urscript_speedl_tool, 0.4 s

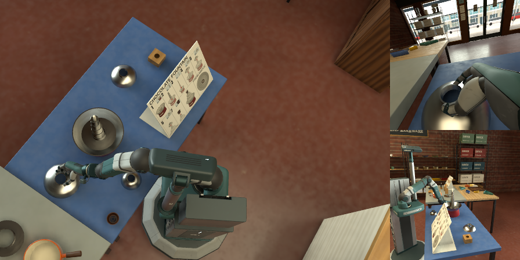R -372 2085 388, -62 62 -49, -62 0 79, 33, tips 15 13 124, 15 79 125, 6 43 68. Base. Camera 2131, 12 95 30, 99 -13 0

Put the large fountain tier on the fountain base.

speedl(in_tool([0.014, 0.000, -0.010, 0.00, 0.00, 0.00]), a=5)
rq_move(206)
set_thumb([0.002, 0.001, 0.002])
set_index([0.000, 0.000, 0.000])
set_middle([0.000, 0.003, -0.010])
set_base([0.000, 0.000, 0.000])
